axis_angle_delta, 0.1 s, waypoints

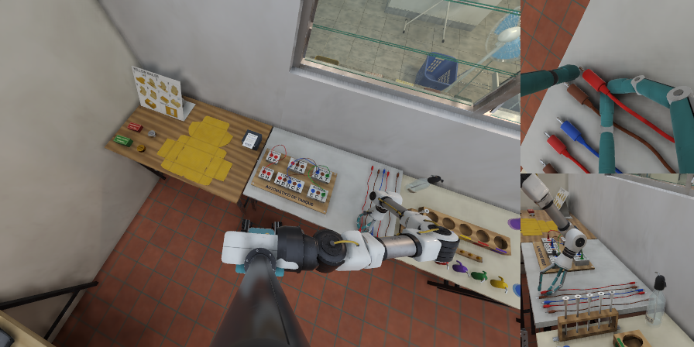R 166 -629 16, -45 15 -88, 84 -28 -47, 23, tips 0 -40 199, 6 4 200, -6 3 200. Base. Camera 28 -9 1208, 36 3 -93, 8 -100 -1

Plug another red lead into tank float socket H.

position: 0.2 0.2 0.2; rotation: 0.31 0.95 0.00 14.3; gripper: 2.1; thumb: 0.0 0.0 0.0; index: -0.1 0.0 0.0; middle: 0.0 0.0 0.0
base: 0.0 0.0 0.0
